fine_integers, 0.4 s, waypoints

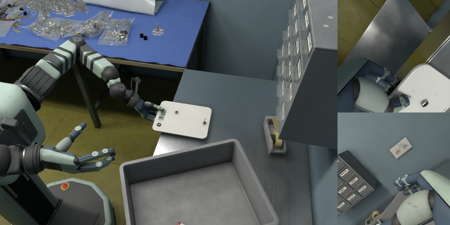R 472 -60 383, 47 88 -7, 87 -47 -13, 81, tips 13 -10 103, 18 89 104, 3 90 105, -11 90 102. L 473 379 13, 100 1 -1, 1 -1 100, 12, tips 12 -24 104, 18 -49 106, 1 -49 107, -11 -49 103. Camera 747 -372 863, -21 65 -73, 96 26 -5
47197,-5996,38293,-16538,-8556,-14242,8060,1252,-1033,10330,1775,8897,10428,330,8961,10529,-1055,8988,10218,47315,37862,1293,12231,12209,12136,1248,1166,-2423,10427,1821,-4928,10619,105,-4934,10678,-1111,-4933,10275

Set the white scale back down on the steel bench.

47212,-6054,38260,-16527,-8552,-14256,8060,1251,-1032,10330,1776,8897,10428,329,8961,10529,-1056,8988,10219,46260,37805,1520,12224,12209,12128,3535,1262,-1407,10427,1728,-6517,10357,242,-6530,10371,-1075,-6199,10123
